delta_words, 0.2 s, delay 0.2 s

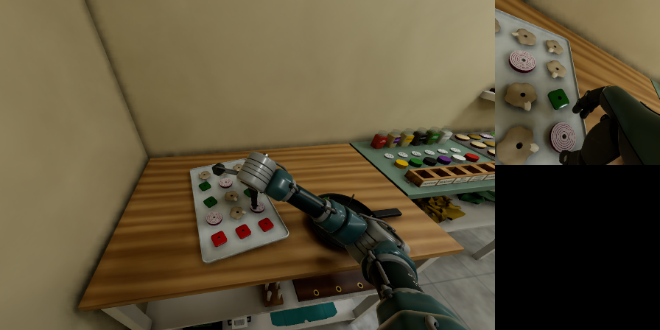R 31 459 423, 0 100 0, 24 0 97, 58, tips 15 11 125, 24 83 125, 7 83 125, -10 40 66, -21 39 60. Base. Head -14 37. Camera 1373, 0 61 79, 100 0 0

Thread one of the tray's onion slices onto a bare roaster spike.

R right 1 down 26 near 1 tipaway 0 open 1t500500500i500500500m500500500r500501499l500500500
